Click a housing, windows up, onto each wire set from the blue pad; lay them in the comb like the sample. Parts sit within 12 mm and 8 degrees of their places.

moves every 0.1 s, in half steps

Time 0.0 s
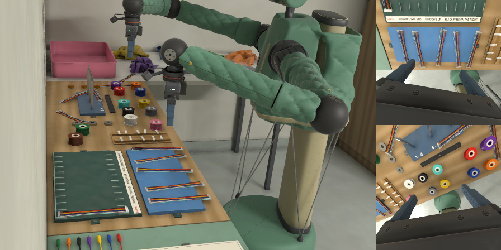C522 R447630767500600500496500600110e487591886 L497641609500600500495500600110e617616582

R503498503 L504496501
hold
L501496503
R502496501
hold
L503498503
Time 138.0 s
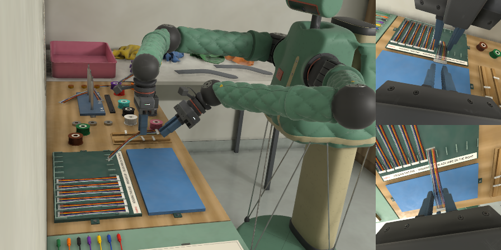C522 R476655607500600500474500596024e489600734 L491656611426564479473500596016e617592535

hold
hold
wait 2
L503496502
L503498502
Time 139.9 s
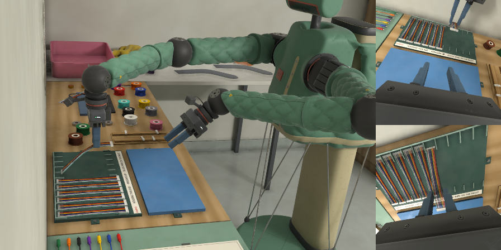C522 R440665596501600500474500596024e501608708 L497660602426564479473500596044e629596533

R517558511
R526556511
R525556509
R520556505
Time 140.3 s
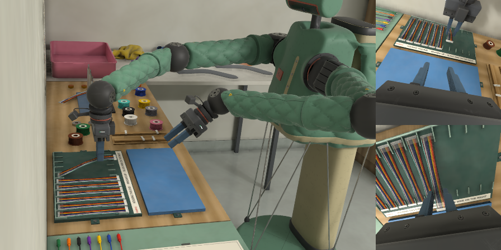C522 R443678598500600500473500596024e499614713 L497660603426564479473500596044e629596533

R511550505
R506540506
R501522506
R501504503
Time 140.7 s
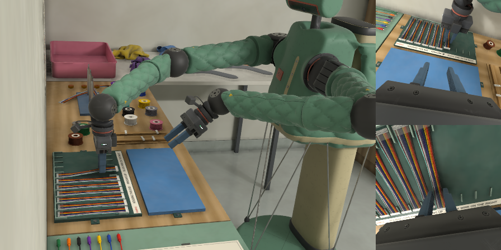C522 R445687598500600500474500596024e498619713 L497660602426564479473500596044e629596533

hold
hold
R502496504
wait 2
R505496503
hold
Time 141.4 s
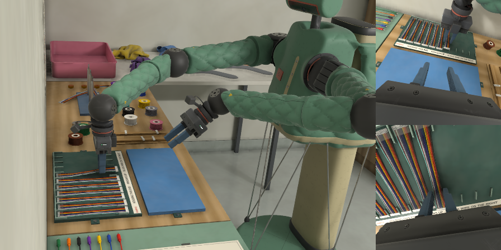C522 R445687598500600500474500596024e499619713 L497660602426564479473500596044e629596533

hold
hold
R501504503498500515500
R500510504494500525500
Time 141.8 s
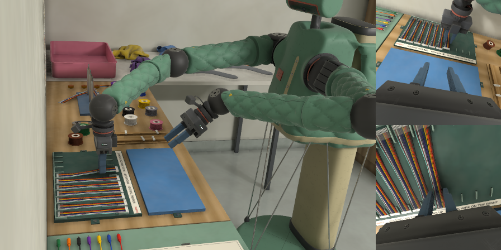C522 R445688598497600500474500596024e498619714 L497660602426564479473500596044e629596533

R502506504495498520500
R502500504497498508510
R503496499499500502508
R502498501
